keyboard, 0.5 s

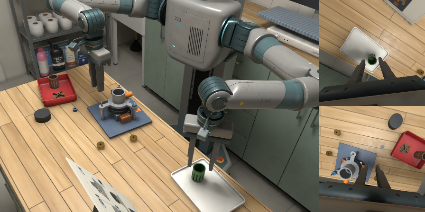R -197 672 965, 1 100 0, -67 0 74, 30. L 162 701 623, 0 100 1, -98 0 20, 52. Camera 777, 3 62 79, 100 -5 0

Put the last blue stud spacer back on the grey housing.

R> a65 f52 s17 q9
